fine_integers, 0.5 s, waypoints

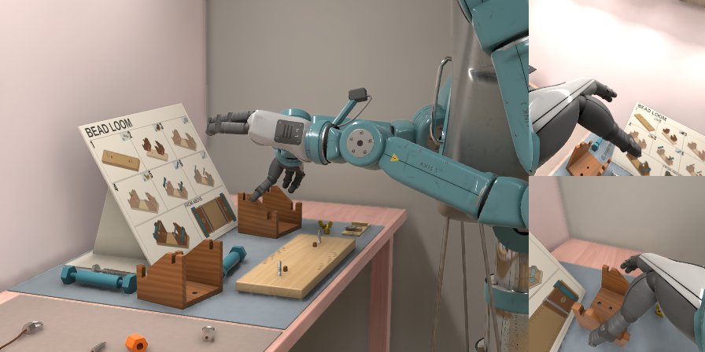R 548 -246 82, 52 -9 -85, -18 -98 0, 96, tips 15 -25 115, 21 118 117, 4 119 117. L 420 195 279, 73 -65 -23, -69 -67 -29, 96, tips 15 12 123, 21 -106 124, 4 -106 125. Base. Camera -91 1437 471, 36 -92 -19, -93 -36 0
54824,-24604,8194,29621,-2640,8482,9600,1547,-2546,11546,2105,11826,11656,398,11940,11735,42036,19525,27890,19872,-11209,17581,9600,1514,1195,12311,2122,-10562,12426,407,-10615,12531,0,0,0

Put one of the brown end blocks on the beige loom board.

55230,-24617,6781,29587,-2575,8546,9600,1551,-2568,11534,2099,11894,11624,398,11987,11724,42031,19542,27877,19865,-11207,17581,9600,1513,1192,12312,2123,-10561,12426,407,-10614,12531,-33,-36,0
